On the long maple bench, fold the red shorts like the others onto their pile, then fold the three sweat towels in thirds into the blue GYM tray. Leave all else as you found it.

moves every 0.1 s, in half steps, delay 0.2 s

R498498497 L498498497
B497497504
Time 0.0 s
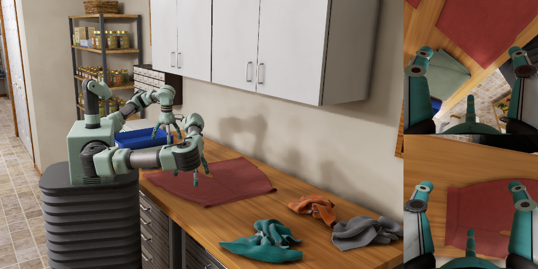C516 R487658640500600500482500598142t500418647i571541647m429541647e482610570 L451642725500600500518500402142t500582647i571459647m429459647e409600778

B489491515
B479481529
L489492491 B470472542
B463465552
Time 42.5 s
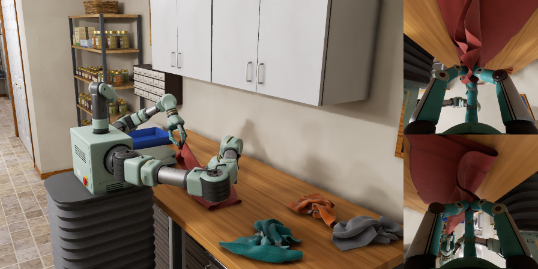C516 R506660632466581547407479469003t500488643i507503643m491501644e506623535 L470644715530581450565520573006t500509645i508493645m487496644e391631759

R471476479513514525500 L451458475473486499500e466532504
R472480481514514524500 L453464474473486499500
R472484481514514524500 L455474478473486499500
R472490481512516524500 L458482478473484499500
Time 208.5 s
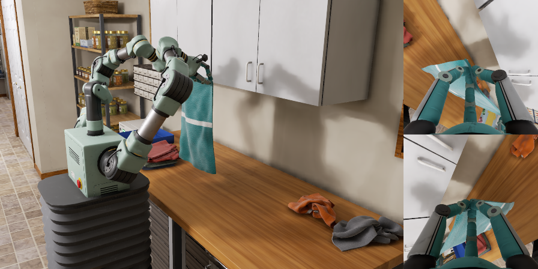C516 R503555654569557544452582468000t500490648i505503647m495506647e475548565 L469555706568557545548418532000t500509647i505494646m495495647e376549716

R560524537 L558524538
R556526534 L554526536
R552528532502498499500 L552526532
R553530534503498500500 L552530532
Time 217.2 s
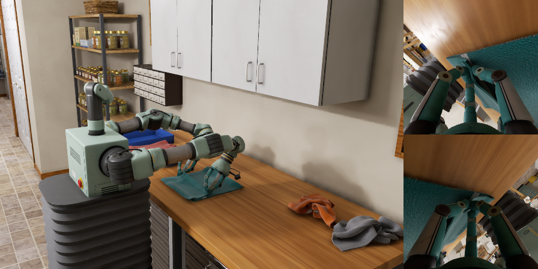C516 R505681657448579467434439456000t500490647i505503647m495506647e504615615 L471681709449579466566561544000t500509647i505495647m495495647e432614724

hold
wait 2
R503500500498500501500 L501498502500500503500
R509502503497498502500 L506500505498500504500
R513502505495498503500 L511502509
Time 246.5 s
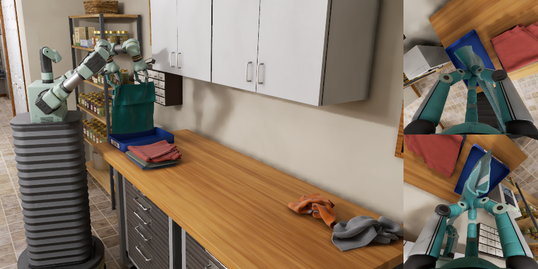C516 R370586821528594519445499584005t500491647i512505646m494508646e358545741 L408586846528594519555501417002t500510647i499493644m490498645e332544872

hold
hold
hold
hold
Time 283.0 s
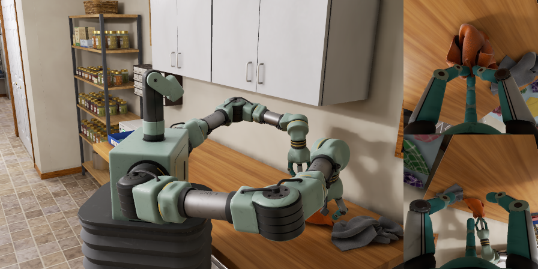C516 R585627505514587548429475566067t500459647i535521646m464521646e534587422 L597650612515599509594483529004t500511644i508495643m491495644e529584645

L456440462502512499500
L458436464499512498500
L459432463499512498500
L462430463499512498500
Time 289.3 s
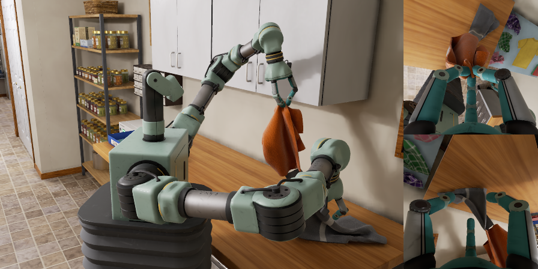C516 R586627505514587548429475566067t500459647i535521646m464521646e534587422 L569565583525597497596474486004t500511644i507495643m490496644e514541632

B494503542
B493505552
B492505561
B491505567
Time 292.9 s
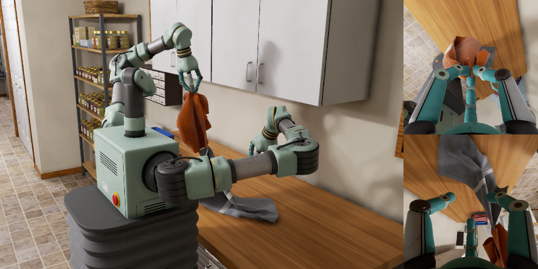C516 R551627603479587545403475503067t500459647i535521646m464521646e567587507 L487565650521597514581474553004t500511644i508496643m491495644e412541650

hold
hold
hold
hold
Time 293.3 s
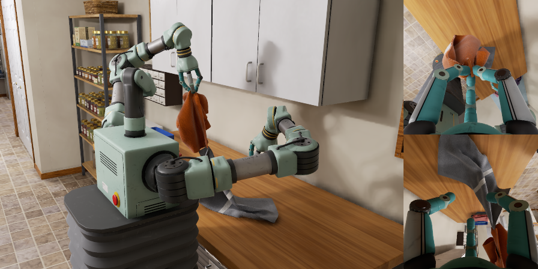C516 R550627603479587545403475503067t500459647i535521646m464521646e567587507 L487565650521597514581474553004t500511644i508496643m491495644e412541650

hold
hold
hold
hold
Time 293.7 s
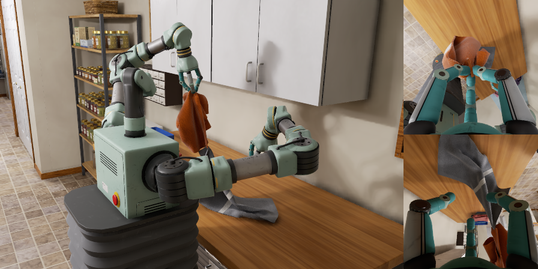C516 R550627603479587545403475503067t500459647i535521646m464521646e567587507 L487565650521597514581474553004t500511644i508496643m491495644e412541650

hold
hold
hold
hold
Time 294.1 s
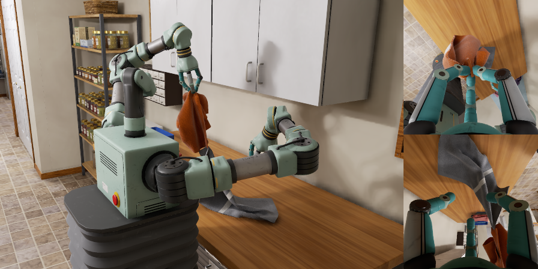C516 R550627603479587545403475503067t500459647i535521646m464521646e567587507 L487565650521597514581474553004t500511644i508496643m491495644e412541650

hold
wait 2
R490498502507496500500
R479500508513492498500
R463504514522486497500
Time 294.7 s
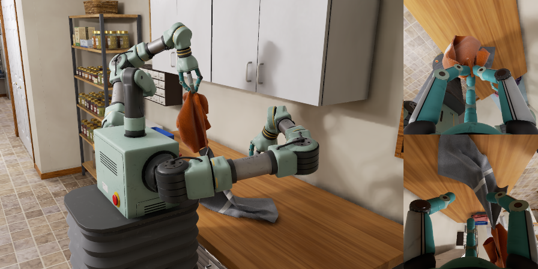C516 R550627603479587545403475502067t500459647i535521646m464521646e567587507 L487565650521597514581474553004t500511644i508496643m491495644e412541650

R453504520528482498500
R448506524532478497500
R449508528533478499500
R449510528535478498500
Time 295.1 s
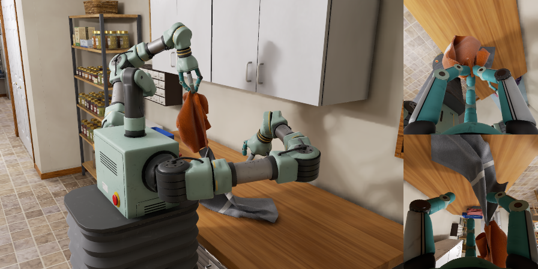C516 R543628607475580555403477490067t500459647i535521646m464521646e568592506 L487565650521597514581474553004t500511644i508496643m491495644e412541650

R450512530535478498500
R451512532534480496500
R454514532532480497500
R454514532533478499500
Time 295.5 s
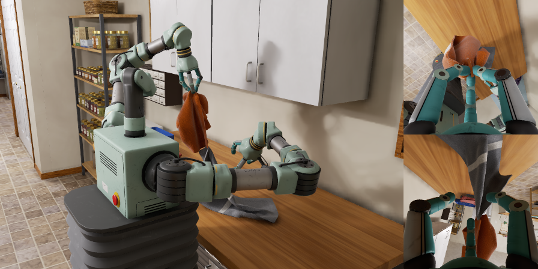C516 R534630613468567567406483471067t500459647i535521646m464521646e568603506 L487565650521597514581474553004t500511644i508496643m491495644e412541650

R455516534535478498500
R457516537535478498500
R460516537532480497500
R459518539522486497500
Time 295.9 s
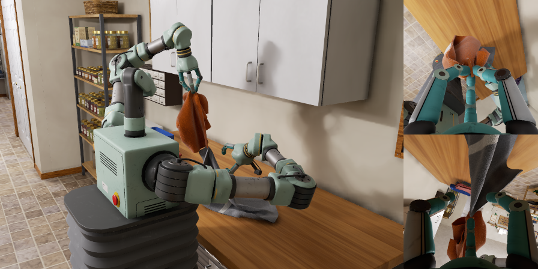C516 R525633621458552575411493456067t500459647i536521646m464521646e566615509 L487565650521597514581474553004t500511644i508496643m491495644e412541650

R459518539512494499500
R458520541504498499500
R461522542
R462526544
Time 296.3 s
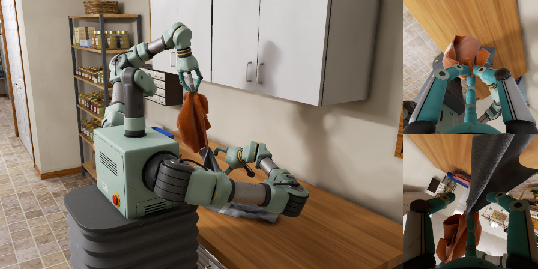C516 R517637629453542577415500448067t500459647i536521646m464521646e563624515 L487565650521597514581474553004t500511644i508496643m491495644e412541650

R464526542
R472522537
R479516526
R489508512
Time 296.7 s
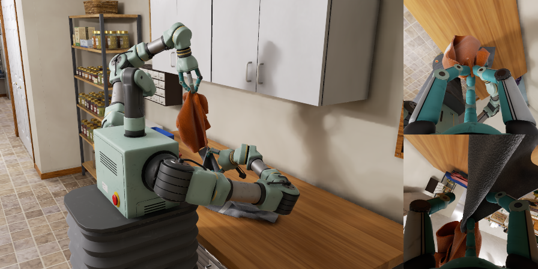C516 R510642637452542577415500448067t500459647i536521646m464521646e558628524 L487565650521597514581474553004t500511644i508496643m491495644e412541650

hold
hold
hold
hold
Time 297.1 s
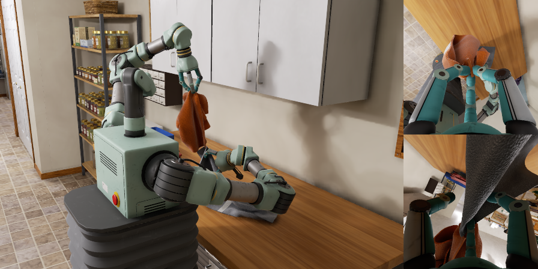C516 R509644640453542577415500448067t500459647i536521646m464521646e556629528 L487565650521597514581474553004t500511644i508496643m491495644e413541650

hold
hold
hold
hold
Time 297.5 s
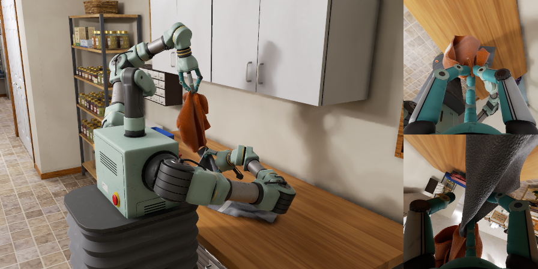C516 R509644640453542577415500448067t500459647i536521646m464521646e556629528 L487565650521597514581474553004t500511644i508496643m491495644e413541650

hold
hold
hold
hold
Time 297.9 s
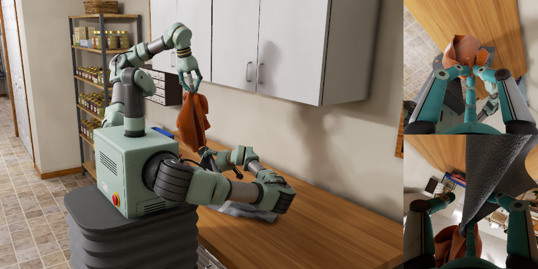C516 R509644640453542577415500448067t500459647i536521646m464521646e556629528 L487565650521597514581474553004t500511644i508496643m491495644e412541650

hold
hold
Rt500505500i496497500m504498500
hold
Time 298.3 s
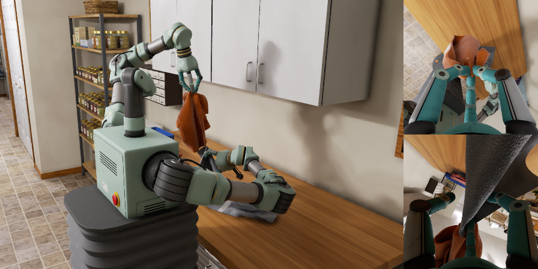C516 R509644640453542577415500448067t500459647i536521646m464521646e556629528 L487565650521597514581474553004t500511644i508496643m491495644e412541650

Rt500505500m504498500
Rt500505500i496498500m504497500
Rt500505500i496498500m504497500
Rt500505500i496498500m504497500
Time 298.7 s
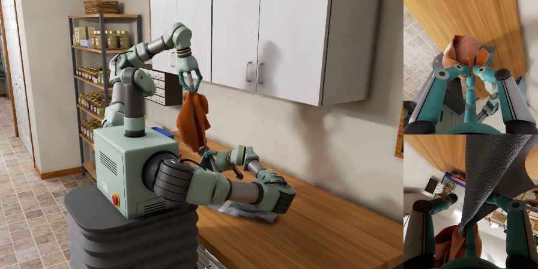C516 R509644640453542577415500448058t500464647i532518646m467519646e556629528 L487565650521597514581474553004t500511644i508496643m491495644e412541650

Rt500505500i496498500m504498500
Rt500505500i496498500m504498500
Rt500505500i496498500m504498500
Rt500505500i496498500m504498500
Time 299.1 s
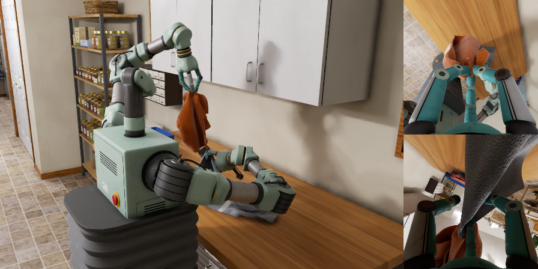C516 R509644640453542577415500448048t500469647i528516646m471516646e556629528 L487565650521597514581474553004t500511644i508496643m491495644e412541650

Rt500505500i496498500m504498500
Rt500505500i496498500m504498500
Rt500505500i496498500m504498500
Rt500505500i496498500m504498500
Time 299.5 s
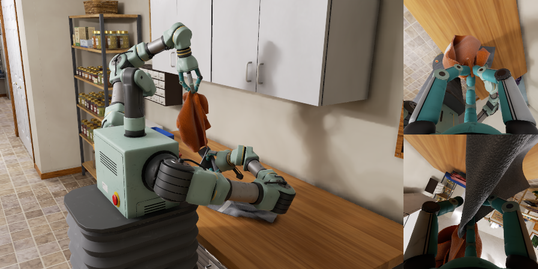C516 R509644640453542577415500448036t500476647i523514646m476514646e556629528 L487565650521597514581474553004t500511644i508496643m491495644e412541650

Rt500505500i496498500m504498500
Rt500505500i496497500m504497500
Rt500505500i496497500m504497500
Rt500505500i496497500m504497500
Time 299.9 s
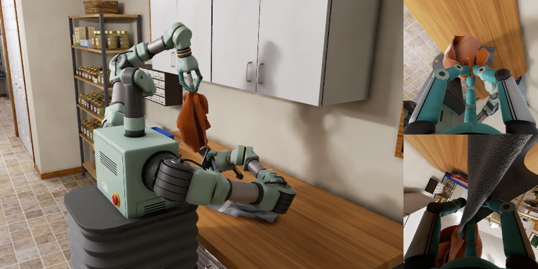C516 R509644640453542577415500448026t500482647i519511646m480512647e556629528 L487565650521597514581474553004t500511644i508496643m491495644e412541650

Rt500505500i496498500m504497500
Rt500505500i496498500m505497500
Rt500505500i496498500m505497500
Rt500506500i496497500m505497500
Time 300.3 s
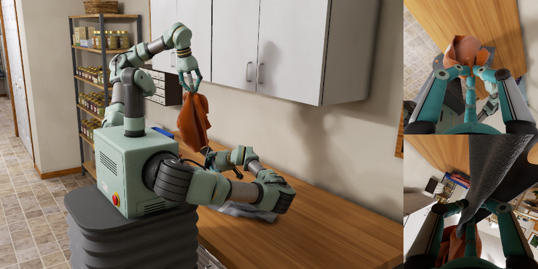C516 R509644640453542577415500448016t500487647i515509647m484509647e556629528 L487565650521597514581474553004t500511644i508496643m491495644e412541650

Rt500507499i495497500m506496499
Ri495496500m507495499 L499496496
Rt500503498i494496499m503497498
Ri493495498
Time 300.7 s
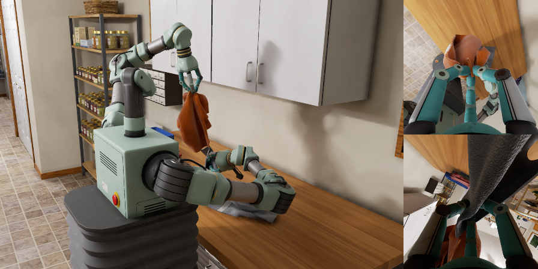C516 R509644640453542577415500448012t500489649i512508648m486509649e556629528 L487565650521597514581474553004t500511644i508496643m491495644e413541650

Ri492494498
Ri494496498
Rt500511495i489493493m511493494
Rt500519490i480488485m521487487
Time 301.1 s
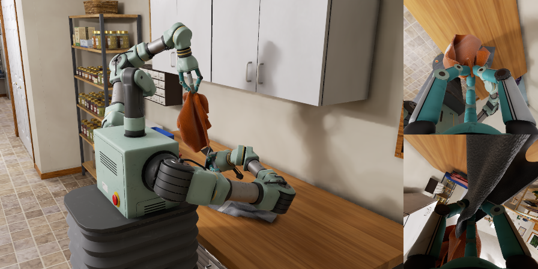C516 R509644640453542577415500448010t500488648i509506649m487509648e556629528 L487565650521597514581474553004t500511644i508496643m491495644e413541650

Rt500526484i472483476m529483479
Rm527483480
Ri476482479
Ri480481482
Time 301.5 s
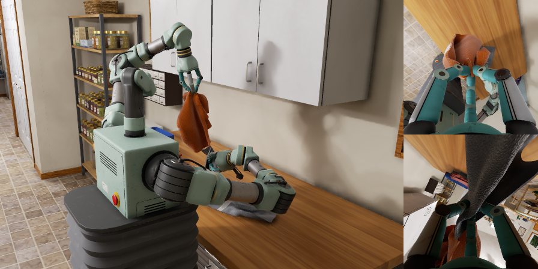C516 R509644640453542577415500448005t500490647i505508646m490507646e556629528 L487565650521597514581474553004t500511644i508496643m491495644e413541650

hold
hold
hold
Ri482481482
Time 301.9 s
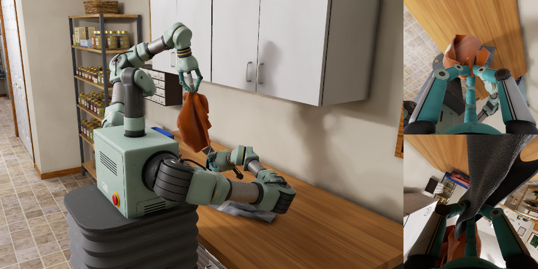C516 R509644640453542577415500448004t500490647i500508644m490506646e556629528 L487565650521597514581474553004t500511644i508496643m491495644e413541650

hold
hold
hold
hold
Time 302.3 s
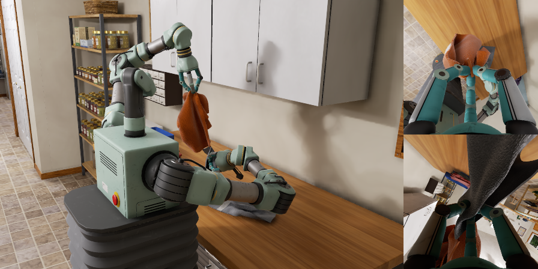C516 R509644640453542577415500448004t500490647i500508644m490506646e556629528 L487565650521597514581474553004t500511644i508496643m491495644e413541650

hold
hold
hold
hold
